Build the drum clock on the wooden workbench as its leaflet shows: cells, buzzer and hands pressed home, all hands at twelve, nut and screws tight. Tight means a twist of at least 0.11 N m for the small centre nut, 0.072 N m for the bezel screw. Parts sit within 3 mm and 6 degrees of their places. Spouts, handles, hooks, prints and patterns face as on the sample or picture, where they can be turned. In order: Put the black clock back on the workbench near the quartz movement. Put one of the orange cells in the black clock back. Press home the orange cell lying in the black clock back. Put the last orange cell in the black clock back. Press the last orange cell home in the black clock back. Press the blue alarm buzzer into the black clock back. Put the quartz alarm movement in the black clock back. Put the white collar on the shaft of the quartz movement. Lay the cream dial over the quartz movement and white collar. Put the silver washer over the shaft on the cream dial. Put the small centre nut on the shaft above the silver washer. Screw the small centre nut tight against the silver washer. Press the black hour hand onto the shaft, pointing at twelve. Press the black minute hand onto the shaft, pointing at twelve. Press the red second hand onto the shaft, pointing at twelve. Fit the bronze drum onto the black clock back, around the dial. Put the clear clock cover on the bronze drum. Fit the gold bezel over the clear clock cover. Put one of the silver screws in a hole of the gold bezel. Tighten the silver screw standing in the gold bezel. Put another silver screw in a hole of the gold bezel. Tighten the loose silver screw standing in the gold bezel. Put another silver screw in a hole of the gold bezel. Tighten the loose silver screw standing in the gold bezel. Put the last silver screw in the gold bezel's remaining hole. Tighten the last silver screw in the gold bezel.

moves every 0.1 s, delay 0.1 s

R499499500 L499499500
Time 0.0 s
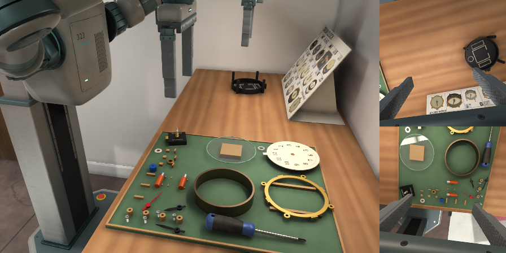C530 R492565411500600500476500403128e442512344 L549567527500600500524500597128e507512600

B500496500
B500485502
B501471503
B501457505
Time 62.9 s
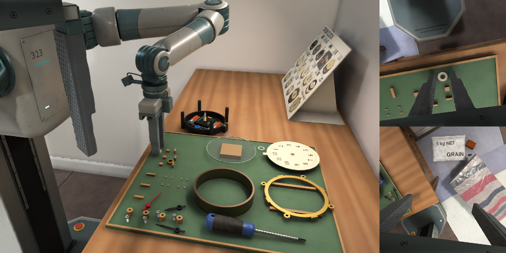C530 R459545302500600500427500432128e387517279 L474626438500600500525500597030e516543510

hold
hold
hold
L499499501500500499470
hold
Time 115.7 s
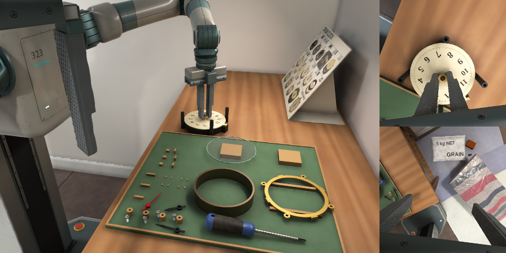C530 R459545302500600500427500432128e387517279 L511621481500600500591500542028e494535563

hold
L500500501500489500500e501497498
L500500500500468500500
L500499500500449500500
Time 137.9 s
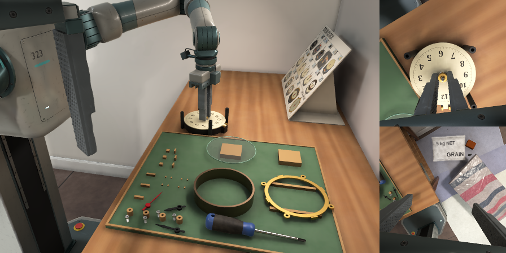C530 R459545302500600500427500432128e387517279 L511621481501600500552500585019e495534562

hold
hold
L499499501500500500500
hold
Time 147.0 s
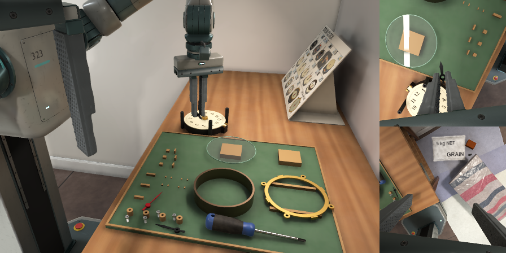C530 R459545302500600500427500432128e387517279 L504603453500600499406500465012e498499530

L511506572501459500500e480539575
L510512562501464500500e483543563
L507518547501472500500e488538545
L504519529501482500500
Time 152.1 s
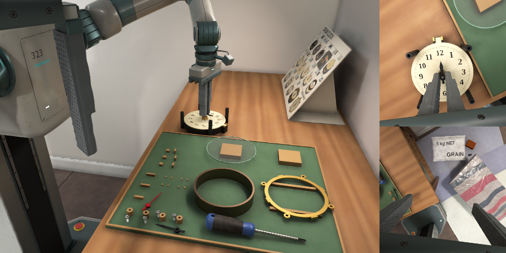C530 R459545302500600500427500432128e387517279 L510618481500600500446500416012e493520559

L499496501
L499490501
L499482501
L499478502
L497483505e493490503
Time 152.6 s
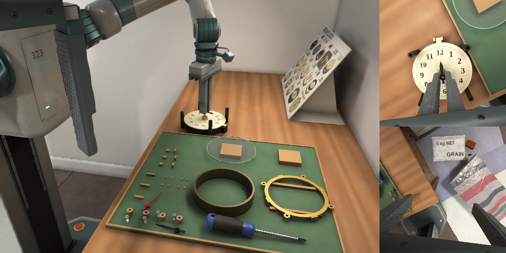C530 R459545302500600500427500432128e387517279 L510614481500600500446500416012e492519560

L497490508501500500500e494494505
L497496508e496497503
hold
hold
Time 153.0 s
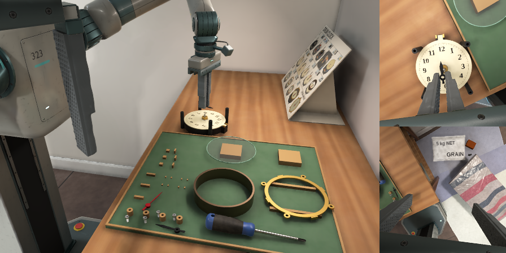C530 R459545302500600500427500432128e387517279 L510611483500600500446500416012e490517561

hold
hold
L500503497
L501506494499499500500
L502512494
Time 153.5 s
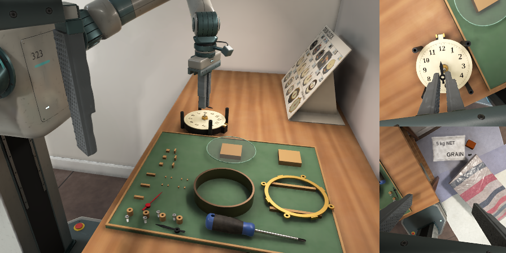C530 R459545302500600500427500432128e387517279 L510612482500600500446500416012e490517561

L501515496
L500515499
L499511500
L499508501
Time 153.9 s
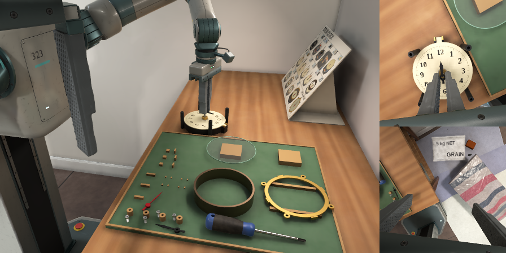C530 R459545302500600500427500432128e387517279 L510616481500600500447500416012e492519559

L499505501
hold
hold
hold
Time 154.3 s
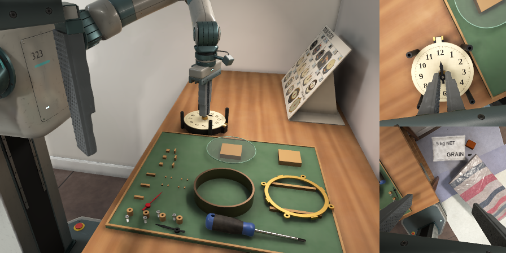C530 R459545302500600500427500432128e387517279 L510618481500600500446500416012e493521559

hold
L499502501
L499504501
L499505501
L499506500e503507501
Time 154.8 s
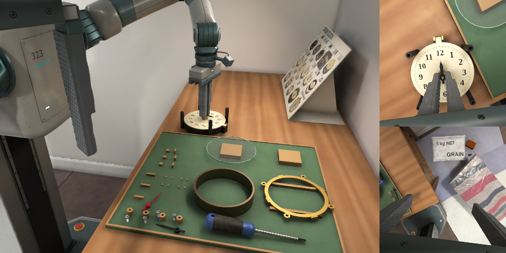C530 R459545302500600500427500432128e387517279 L510619481500600500446500416012e493521559

L499507500e504513501
L499508501500500500500e504515502
L499508501e503513502
hold
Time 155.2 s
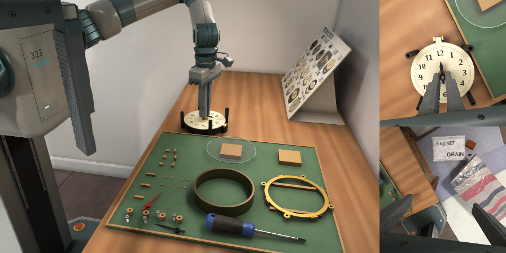C530 R459545302500600500427500432128e387517279 L510619481500600500446500416012e494523559

L499506501
L499504501
L499502501
L499501501
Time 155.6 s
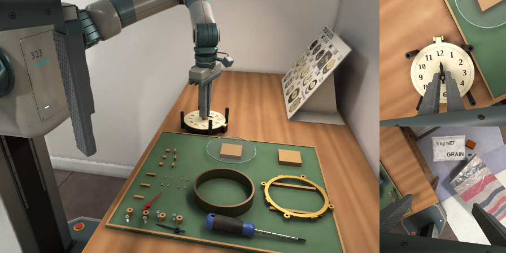C530 R459545302500600500427500432128e387517279 L510619481500600500446500416012e494524560

hold
L499500501
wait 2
L499500501500500500510
L499500501500500500506
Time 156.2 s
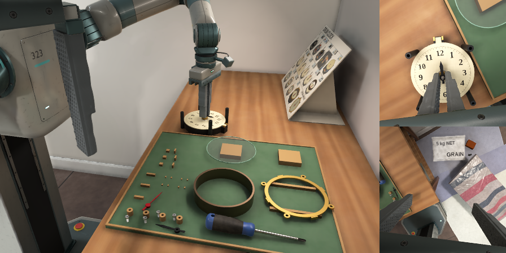C530 R459545302500600500427500432128e387517279 L510619481500600500446500416012e494524560

hold
hold
L500497500
L500493500
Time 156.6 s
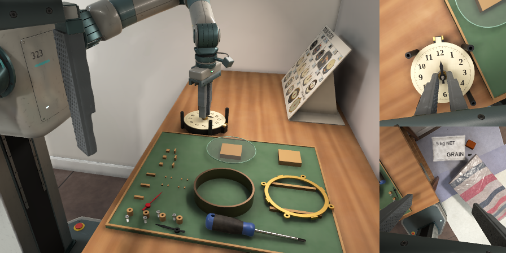C530 R459545302500600500427500432128e387517279 L510619481500600500446500416018e494524560

L499482500500502500500
L499469500500505500500
L498461492500512500500
L496461479500522500500e504478482
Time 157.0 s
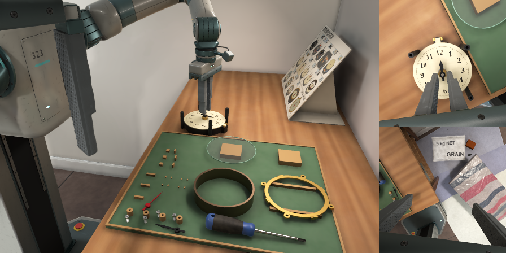C530 R459545302500600500427500432128e387517279 L510613481500600500444500417018e493522560

L494469460500533500500e516478463
L493480444501541501500e526481445
L492489432501546501500e532487432
L491495427501548501500
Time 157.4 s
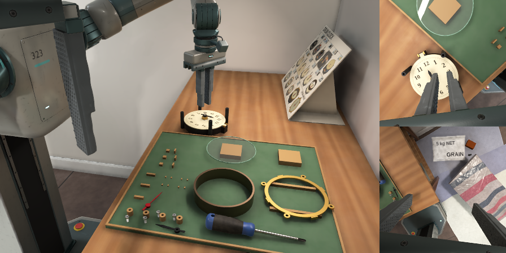C530 R459545302500600500427500432128e387517279 L509604468500600501418500443018e496515551

L489497426501549500500
L489499426501549500500
L489499425500549500500e521503422
L490500425500548500500
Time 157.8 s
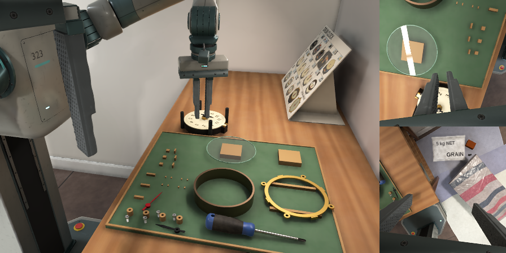C530 R459545302500600500427500432128e387517279 L506603443500600503400500495018e506513527

L490499425500548500500
L490500426500549499500
L490499426500549499500
L490499426500549499500e499512426
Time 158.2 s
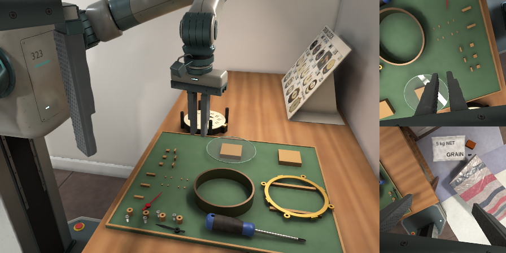C530 R459545302500600500427500432128e387517279 L503603418502600504412500548018e511515501

L490499426500549499500e495512427
L490499426500549499500e491512429
L490499426500549498500
L490499425499549498500
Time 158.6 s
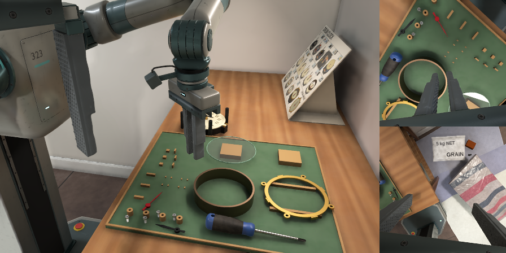C530 R459545302500600500427500432128e387517279 L501603394504600503450499587018e510519478

L491503427499549498500
L491509429499548498500
L492520439499546498500
L494531453499541498500
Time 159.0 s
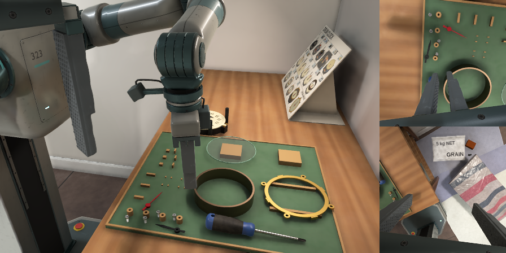C530 R459545302500600500427500432128e387517280 L498604370506600500503500600018e505525456

L496535471499532498500
L498531486499519499500
L499521495
hold
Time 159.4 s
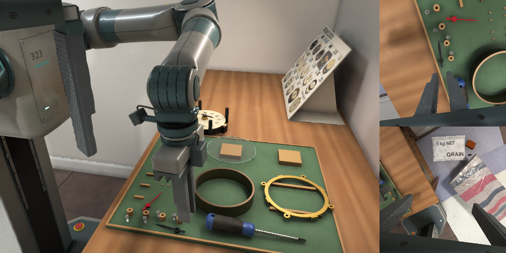C530 R459545302500600500427500432128e387517280 L497615359507600498536500593018e502535445

hold
hold
hold
hold
hold
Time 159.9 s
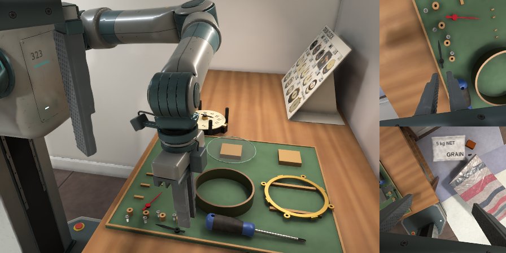C530 R459545302500600500427500432128e387517280 L497617359507600497537500593018e502536445

hold
L500499502
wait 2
L497502503500501500495
L495506504
L495513504
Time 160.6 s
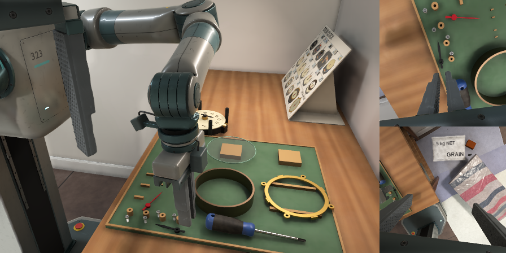C530 R459545302500600500427500432128e387517280 L496618360507600497538500593013e502537445

L497518503
L499518502
L499515501
L500512500
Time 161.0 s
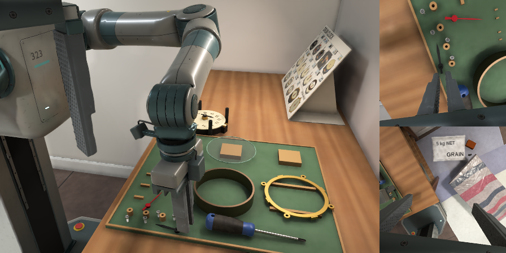C530 R459545302500600500427500432128e387517280 L496623360507600497538500593013e502539445

L500508500
L500505501
hold
hold
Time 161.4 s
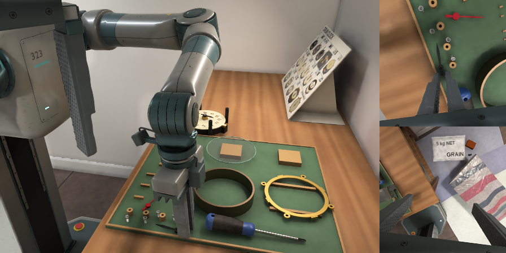C530 R459545302500600500427500432128e387517280 L496626360507600497538500593013e502542445

hold
L499499501500500500487
hold
hold
hold
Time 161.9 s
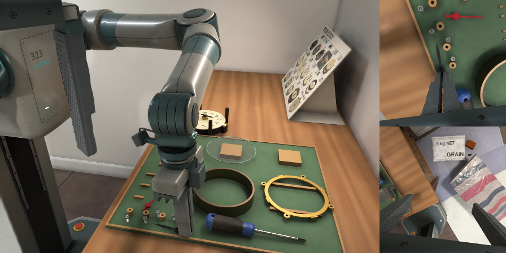C530 R459545302500600500427500432128e387517280 L496626360507600497538500593004e502542445

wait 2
L499498501
L499494501
L499487501
L499472502500497500500
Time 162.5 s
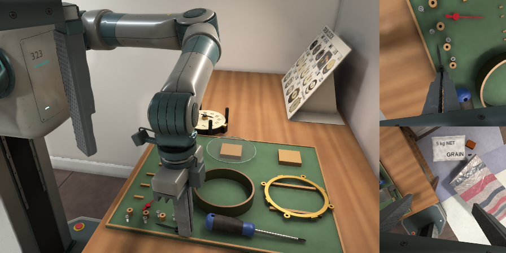C530 R459545302500600500427500432128e387517280 L496625360507600497538500593004e502542445

L500458503500493500500
L501449512500482500500
L501447523500471501500e502463517
L503457541500462501500e508463531
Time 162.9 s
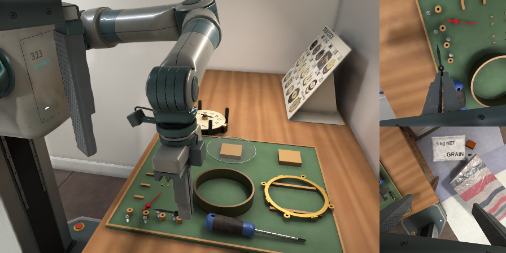C530 R459545302500600500427500432128e387517280 L496613361507600498527500596004e502535446

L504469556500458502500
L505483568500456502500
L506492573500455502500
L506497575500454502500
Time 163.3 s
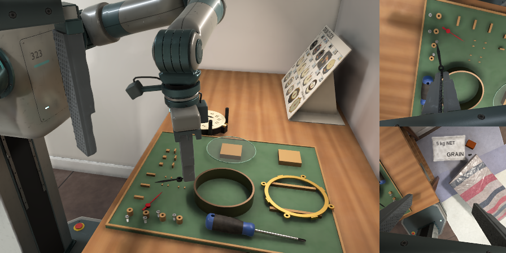C530 R459545302500600500427500432128e387517280 L498603379506600500480501598004e506524460

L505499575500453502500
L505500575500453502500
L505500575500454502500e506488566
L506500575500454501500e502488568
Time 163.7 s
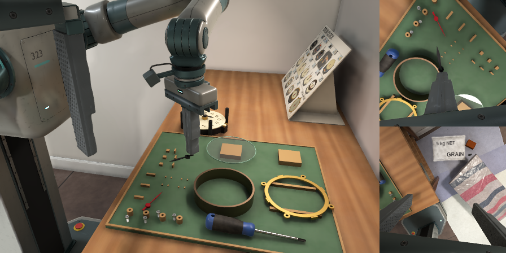C530 R459545302500600500427500432128e387517279 L500603403504600502434501575000e511519481

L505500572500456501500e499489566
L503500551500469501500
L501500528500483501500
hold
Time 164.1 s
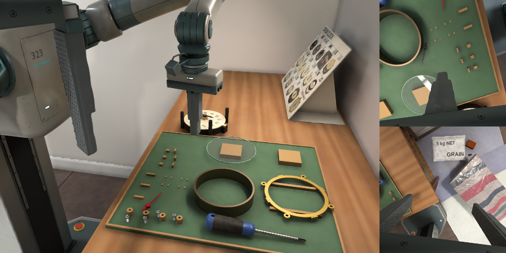C530 R459545302500600500427500432128e387517279 L502603424502600502408501540000e511515503

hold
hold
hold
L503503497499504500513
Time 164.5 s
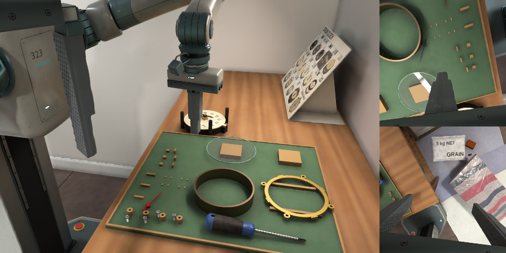C530 R459545302500600500427500432128e387517279 L502603424501600503407500537000e511515505

L508508492499510500500
R499499501 L517516483499519501500
L523522476499526501500
L527527472498530501500
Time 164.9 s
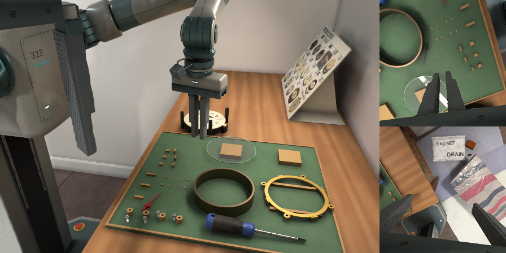C530 R459545302500600500427500432128e387517279 L505606421501600502413500548013e512518503

L525527473498529501500
L518524481498522500500
L510519490499514500500
L504512497
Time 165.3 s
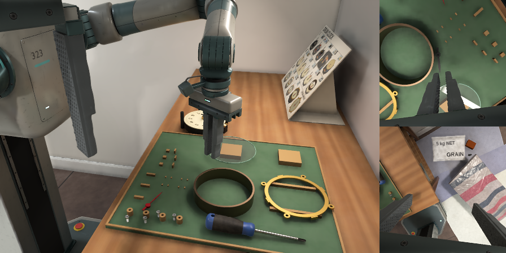C530 R459545302500600500427500432128e387517279 L513615413500600500431499572013e515528496

hold
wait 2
L499499501
hold
L500501502
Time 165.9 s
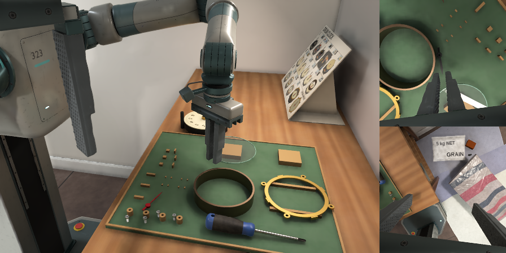C530 R459545302500600500427500432128e387517279 L513617412500600500433500575013e515530495

L501506502
L501512503
L501517502
L500518502e502511499
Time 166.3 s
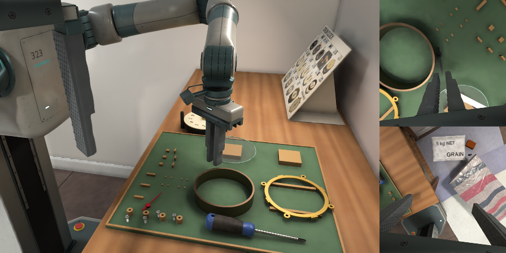C530 R459545302500600500427500432128e387517279 L514620412500600500433500575013e515532495

L500518501e501508496
L499515501e501507497
L499511501
L498507501499498499500
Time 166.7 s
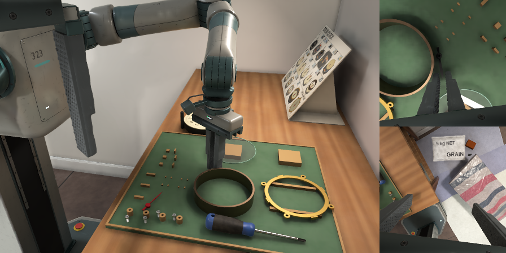C530 R459545302500600500427500432128e387517279 L514626413500600500433500575013e516534495

L496504500499493499500
L493502499499486500500
L490500498500481500500
L488499498500479500500
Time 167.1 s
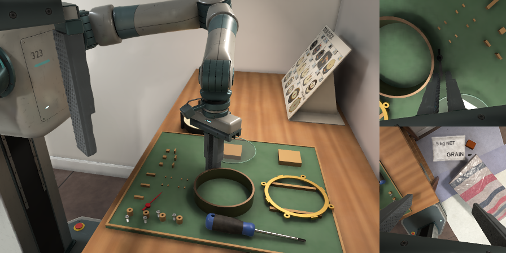C530 R459545302500600500427500432128e387517279 L513627412500600499427501568013e516535494

L489499499500481500500
L492499500500486500500
hold
hold
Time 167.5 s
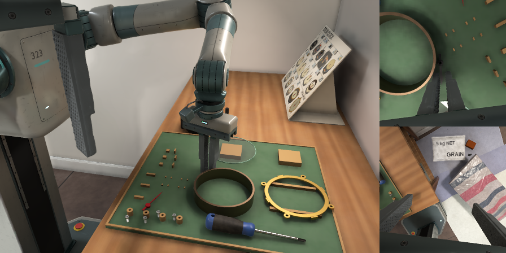C530 R459545302500600500427500432128e387517279 L510627411500600500415500552013e516535493

hold
hold
hold
L499499501500500500487
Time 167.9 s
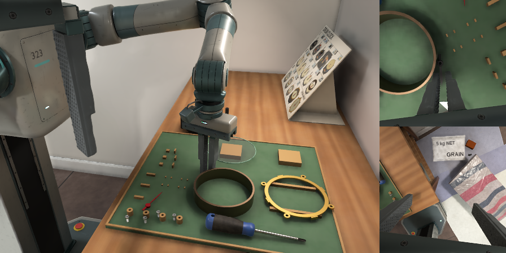C530 R459545302500600500427500432128e387517279 L510627411500600500414500551013e516535493

hold
hold
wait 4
L499496501
L499491502500501500500
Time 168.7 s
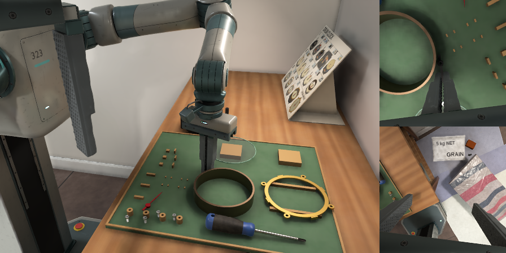C530 R459545302500600500427500432128e387517279 L510627411500600500414500551005e516535493

L496483502500507500500
L492478502500516500500
L483480501499526500500
L474486499500533500500
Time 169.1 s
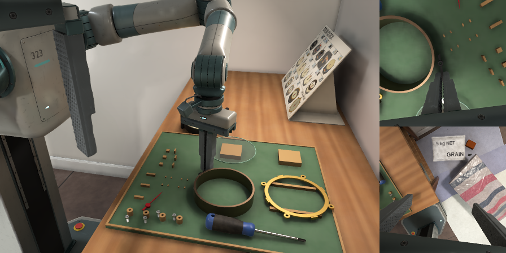C530 R459545302500600500427500432128e387517279 L509623412500600500417500557005e515532494

L468492498500537500500e499496493
L465496497500539500500e499498489
L464497496500539500500e499498488
L464498496500539500500e499500486
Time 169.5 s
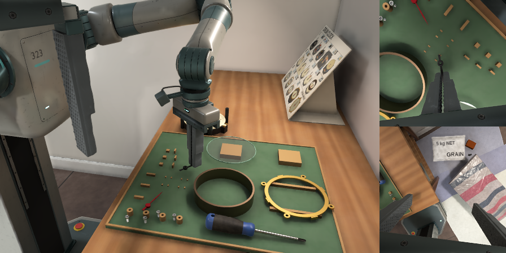C530 R459545302500600500427500432128e387517279 L500620411500600500445501584005e515530492

L464499497500539500500e499501485
L464500497500539500500
L465502497500538500500
L469504497500536501500
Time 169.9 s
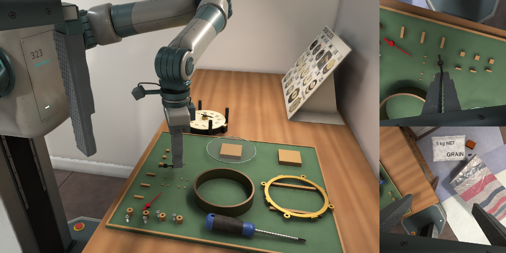C530 R459545302500600500427500432128e387517279 L488620409501600499487501599005e515530487

L478507498500526501500
L487510500
L495508501500506500500
hold
